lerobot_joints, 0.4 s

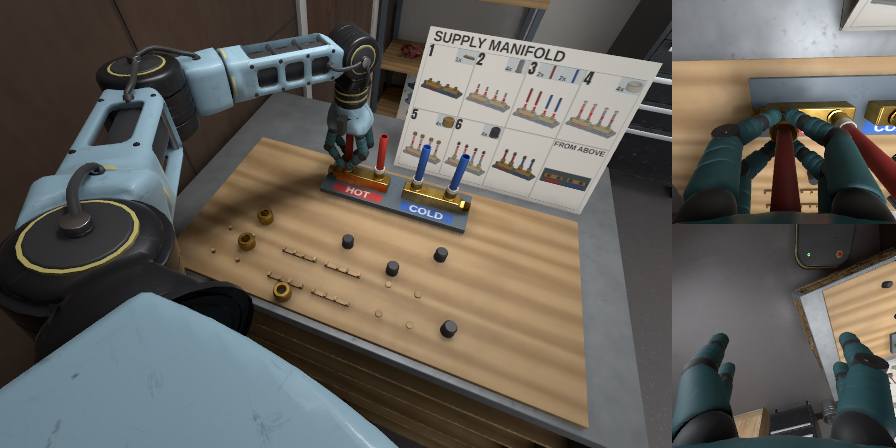R joints 150 54 -129 91 -58 102 119, 447 -319 360, 0 0 -100, 0 100 0, 112, tips 19 -66 131, 19 66 131, -19 66 131, -19 -66 131. L joints 77 64 -81 83 -95 87 -52, 510 401 90, 0 -1 -100, 34 -94 1, 2, tips 20 8 131, 19 -10 130, -19 -8 131, -19 10 131. Torso joints 727. Base. Head 44 53. Camera 107 52 559, 44 42 -80, 69 -72 0
{"right_j1.pos": 149.7, "right_j2.pos": 53.6, "right_j3.pos": -128.8, "right_j4.pos": 91.3, "right_j5.pos": -58.1, "right_j6.pos": 102.3, "right_j7.pos": 119.4, "right_grip.pos": 100, "right_thumb_x.pos": 18.6, "right_thumb_y.pos": -65.9, "right_thumb_z.pos": 131.1, "right_index_x.pos": 18.6, "right_index_y.pos": 65.8, "right_index_z.pos": 131.2, "right_middle_x.pos": -18.6, "right_middle_y.pos": 65.8, "right_middle_z.pos": 131.2, "right_ring_x.pos": -18.6, "right_ring_y.pos": -65.8, "right_ring_z.pos": 131.2, "left_j1.pos": 77.4, "left_j2.pos": 64.4, "left_j3.pos": -80.6, "left_j4.pos": 83.2, "left_j5.pos": -94.8, "left_j6.pos": 87.2, "left_j7.pos": -51.5, "left_grip.pos": 2, "left_thumb_x.pos": 19.6, "left_thumb_y.pos": 7.7, "left_thumb_z.pos": 130.5, "left_index_x.pos": 18.6, "left_index_y.pos": -10.4, "left_index_z.pos": 130.5, "left_middle_x.pos": -18.6, "left_middle_y.pos": -8.4, "left_middle_z.pos": 131.1, "left_ring_x.pos": -18.6, "left_ring_y.pos": 9.9, "left_ring_z.pos": 130.7, "t1.pos": 727.3, "forward.pos": 0.0, "left.pos": 0.0, "turn_left.pos": 0.0, "pan.pos": 43.7, "tilt.pos": 52.8}

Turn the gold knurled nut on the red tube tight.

{"right_j1.pos": 149.7, "right_j2.pos": 53.7, "right_j3.pos": -128.9, "right_j4.pos": 91.3, "right_j5.pos": -58.1, "right_j6.pos": 102.3, "right_j7.pos": 119.4, "right_grip.pos": 100, "right_thumb_x.pos": 18.6, "right_thumb_y.pos": -65.8, "right_thumb_z.pos": 131.2, "right_index_x.pos": 18.6, "right_index_y.pos": 65.7, "right_index_z.pos": 131.2, "right_middle_x.pos": -18.6, "right_middle_y.pos": 65.7, "right_middle_z.pos": 131.2, "right_ring_x.pos": -18.6, "right_ring_y.pos": -65.7, "right_ring_z.pos": 131.2, "left_j1.pos": 77.2, "left_j2.pos": 64.2, "left_j3.pos": -80.4, "left_j4.pos": 83.0, "left_j5.pos": -95.0, "left_j6.pos": 87.4, "left_j7.pos": -113.3, "left_grip.pos": 0, "left_thumb_x.pos": 18.5, "left_thumb_y.pos": -0.3, "left_thumb_z.pos": 126.8, "left_index_x.pos": 18.6, "left_index_y.pos": 3.3, "left_index_z.pos": 124.1, "left_middle_x.pos": -18.6, "left_middle_y.pos": 6.7, "left_middle_z.pos": 123.8, "left_ring_x.pos": -18.6, "left_ring_y.pos": -3.4, "left_ring_z.pos": 124.7, "t1.pos": 727.5, "forward.pos": 0.0, "left.pos": 0.1, "turn_left.pos": 0.0, "pan.pos": 43.7, "tilt.pos": 52.8}
